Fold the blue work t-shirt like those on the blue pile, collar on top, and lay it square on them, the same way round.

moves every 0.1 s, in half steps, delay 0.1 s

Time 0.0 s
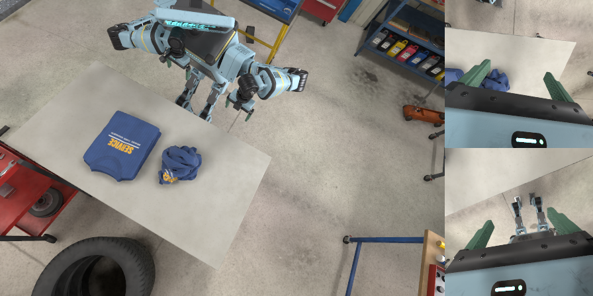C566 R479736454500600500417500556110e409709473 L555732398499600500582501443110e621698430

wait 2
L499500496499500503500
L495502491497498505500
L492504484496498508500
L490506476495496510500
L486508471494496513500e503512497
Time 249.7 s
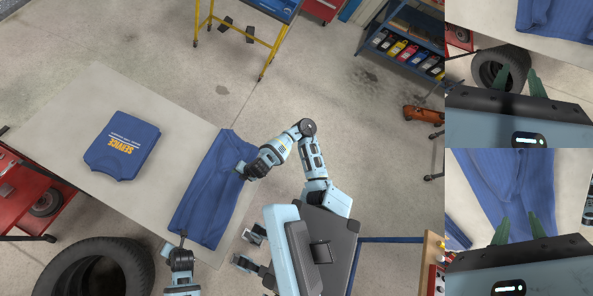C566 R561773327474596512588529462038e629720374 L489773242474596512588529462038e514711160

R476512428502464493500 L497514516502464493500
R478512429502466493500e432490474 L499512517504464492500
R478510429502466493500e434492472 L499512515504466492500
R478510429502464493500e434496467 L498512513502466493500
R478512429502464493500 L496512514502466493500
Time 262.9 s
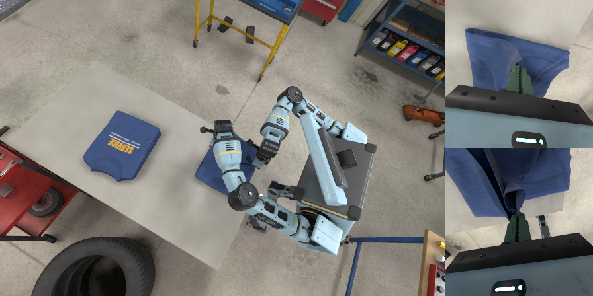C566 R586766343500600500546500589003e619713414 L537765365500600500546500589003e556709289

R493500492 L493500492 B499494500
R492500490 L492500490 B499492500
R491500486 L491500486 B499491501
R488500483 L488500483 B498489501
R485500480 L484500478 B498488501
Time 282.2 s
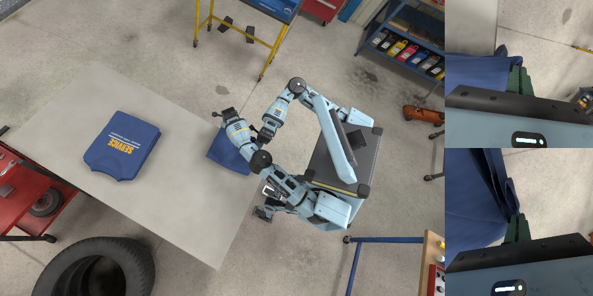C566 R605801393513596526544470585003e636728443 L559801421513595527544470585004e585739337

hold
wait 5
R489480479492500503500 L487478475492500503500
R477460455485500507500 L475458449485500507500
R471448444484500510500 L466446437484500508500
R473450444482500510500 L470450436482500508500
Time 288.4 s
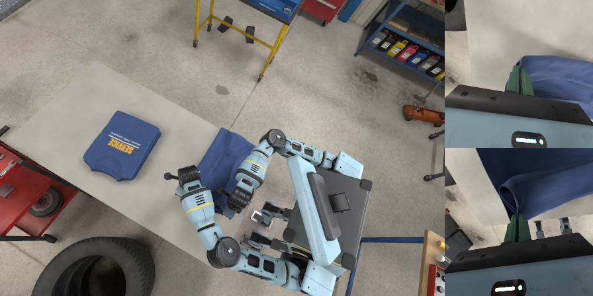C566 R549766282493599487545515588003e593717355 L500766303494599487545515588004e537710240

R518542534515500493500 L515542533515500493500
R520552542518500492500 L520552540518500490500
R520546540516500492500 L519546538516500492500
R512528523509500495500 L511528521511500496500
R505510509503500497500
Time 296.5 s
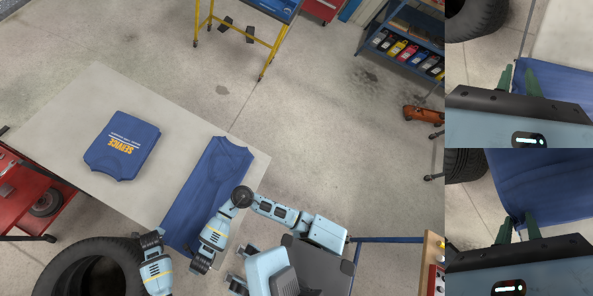C566 R520803229500600501545498589028e560735293 L471803251501600501546498589027e503733181

R494500487504500499514 L494500487504500499514
R493500485 L494500487
R492500488504500499500 L494500487504500499500
R496504493513500494500 L496504493513500494500
R499508498520500489500 L497508499520500489500
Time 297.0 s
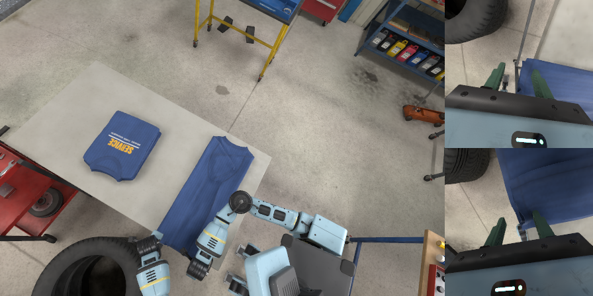C566 R518803226502600504545495589055e558735288 L469803247502600505546495589055e501733176

R500510500523500488500 L500510500523500488500
R501508502525500487500 L501508502525498487500
R503508501525500487500 L501508502525500487500
R502508499523500488500 L501508502524500490500
R500506500515500493500 L501506502515500493500
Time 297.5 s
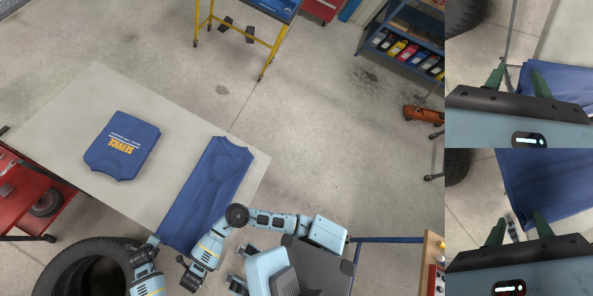C566 R518805226514595527543469585055e554735271 L470805248514595527543469585055e499739165

L500502500
hold
hold
hold
R500500500500500500493 L498500501500500500494
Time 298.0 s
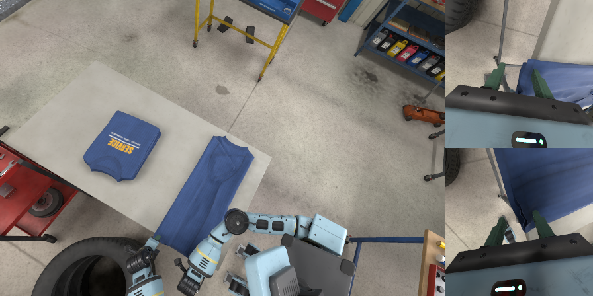C566 R518805226516594531543465583055e554736269 L470805248516594531543465583055e499740164

R501500504 L501498504
R502498506500500500490 L504498505500500500488
R504498507 L504498507
R504500507500500500493 L503498508500500500493
R503500508 L503498508
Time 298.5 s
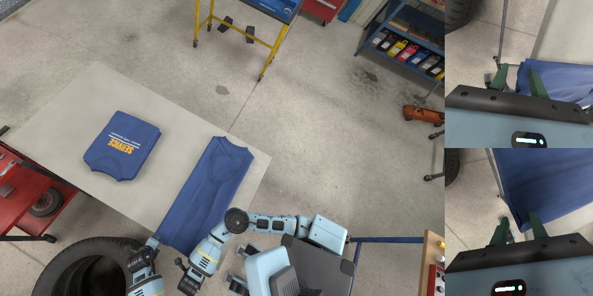C566 R519805227516593532543464583036e554735271 L470805249516594531543465583036e499740165

R502500506498500501494 L503498508500500500494
R504498507 L502498506
R504500507500500500493 L502498506500500500493
R503500508 L504498507
R502500506 L504498507
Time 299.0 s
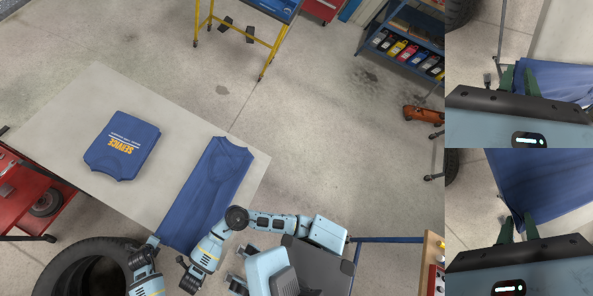C566 R520804229516594532543465583022e554734273 L471804251516594531543465583022e499740166

R502500506
R501500504498500501496 L501498502500500500496
R501498502496500501500 L501498502498500501500
R501496502494500502495 L501498504495500504496
R502496506493500504500 L502498506493500504500
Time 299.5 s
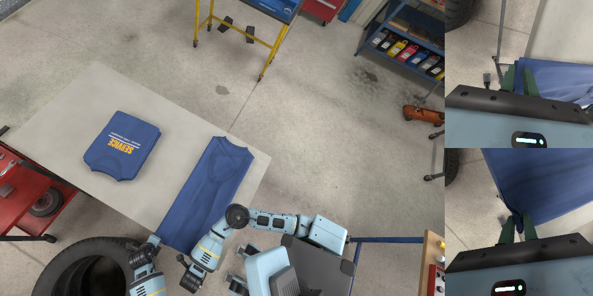C566 R520804229515594530543466584015e555734275 L471804252516594530543466584014e499739168

R503494508493500504495 L504496505492500503496
R503494509493500504500 L504496505492500503500
R504498505493500504497 L504496505491500505497
R503500503492500503500 L501498504491500505500
R501500504491500503500 L501498502492500503495
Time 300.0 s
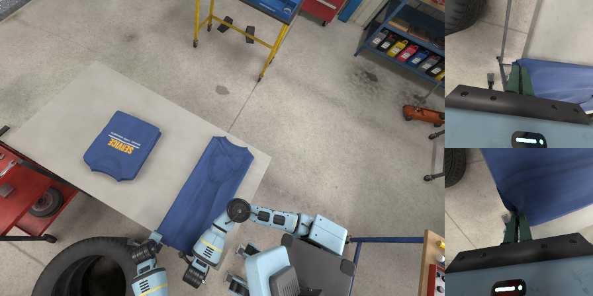C566 R521803231512596524544473586005e556733281 L472803253512596524544473586004e500737171

R501502504491500505500 L501500502492500503500
R503502503493500504500 L501498504493500504500
L501498504495500504500
hold
hold
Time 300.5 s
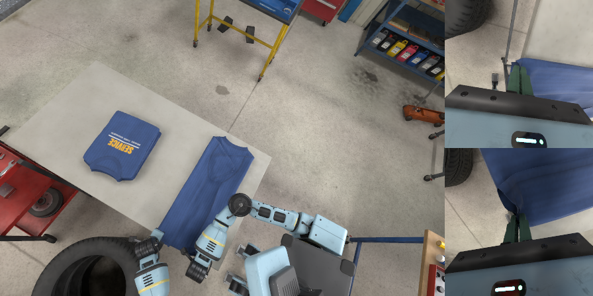C566 R522802232509598518545480587005e557733286 L472802253509598518545480587002e501736175

hold
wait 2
L497504492504500499516
L493506485507500496535
L490506482507500496500
L490506484507500496534
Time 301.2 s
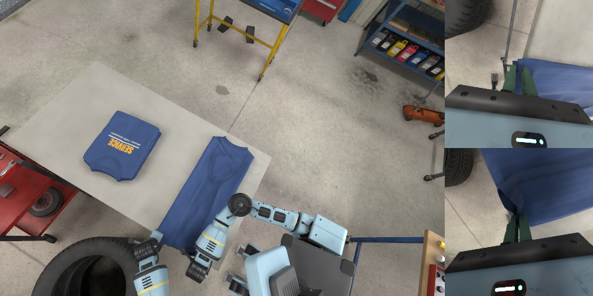C566 R521802232509598518545480587005e557733286 L471803251511597521544476587028e500737171

L492506482508500497500
L492506484509500497500
L495508491518500492500
L499510498527500485500
L500510500530500483500
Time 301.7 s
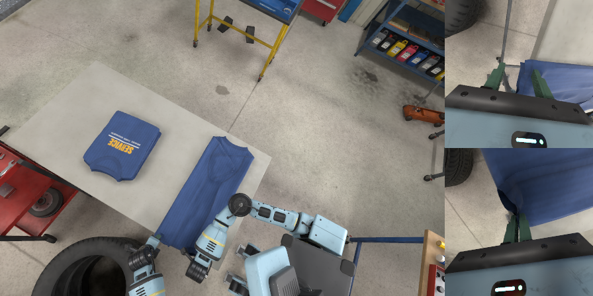C566 R522802232509598518545480587005e557733286 L470805248515594530543467584055e499739165

L498508501533500485500
L501508502533500485500
L501510502533500485500
L501510502531500485500
L501508504530500483500
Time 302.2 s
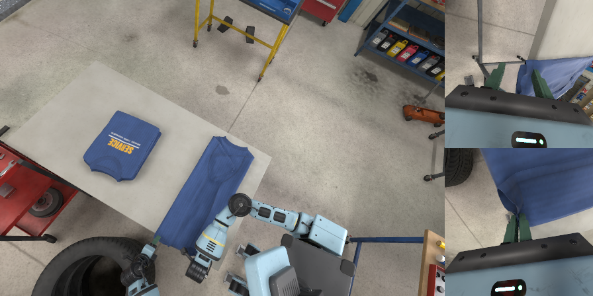C566 R522802232509598518545480587005e557733286 L470807249529578556536438569055e499750156

L502508506532498483500
L504508505533498485500
L503508503531500485500
L503506503529500486500
L501506504520500491500
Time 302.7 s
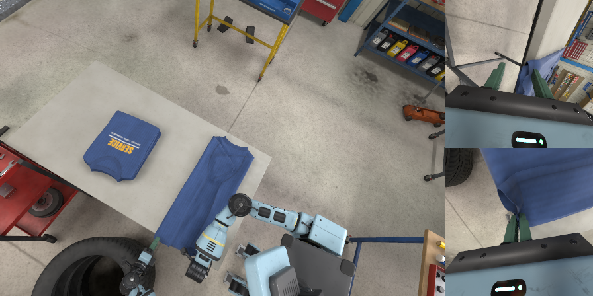C566 R522802232509598518545480587005e557733286 L471808250538554575524416548055e503761155

hold
hold
hold
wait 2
L503500501
hold
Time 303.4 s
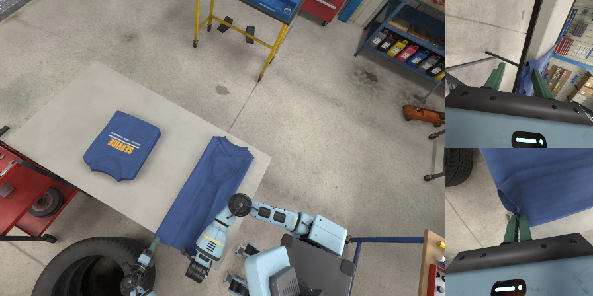C566 R521802232509598518545480587005e557733286 L471809250540545580521411540055e504764157

hold
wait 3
L501502504511500494500
L502502506520500489497
L504502507525500487500
L504500507525500487500
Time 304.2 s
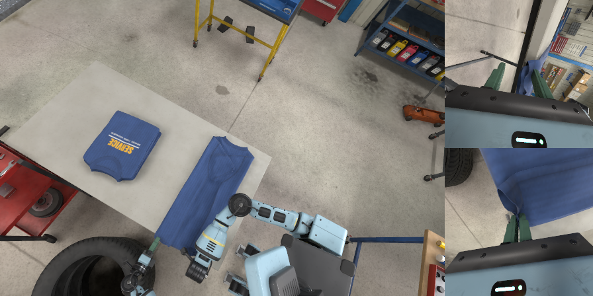C566 R521802232509598518545480587005e557733286 L471809251543535583516406531052e507768160

L504502505521500489500
L499500504518500492500
L501502504515500493492e516486573
L503498503511500494500
L503494503504500499494
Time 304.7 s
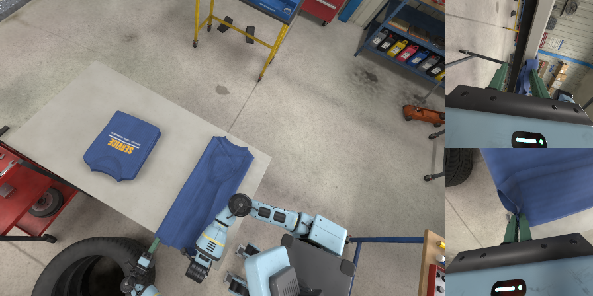C566 R521802232509598518545480587005e557733286 L472809252545517588508401515044e510768173

L500494500
L500494500500500500494
L500496500
L501492502500500500493
L500494500
